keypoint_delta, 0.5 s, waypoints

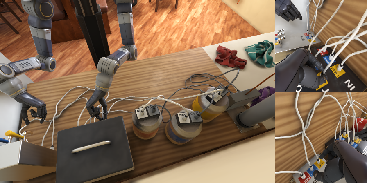R -470 609 209, -9 59 -80, 85 47 25, 21, tips 15 22 124, 15 72 125, 7 43 74, -10 41 66, -21 39 59. L -162 603 226, 33 66 -68, 94 -20 26, 2, tips 15 -34 125, 16 -57 126, 7 -43 74, -10 -40 66, -22 -39 60. Base. Camera 736, 0 85 52, 100 0 0

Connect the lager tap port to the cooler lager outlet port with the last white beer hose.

R500500500496498498504502500t501499500i500499500m500500500r500500500l501500499 L501500496496500499505499501t500499500i499500500m500500500r500500500l500500499
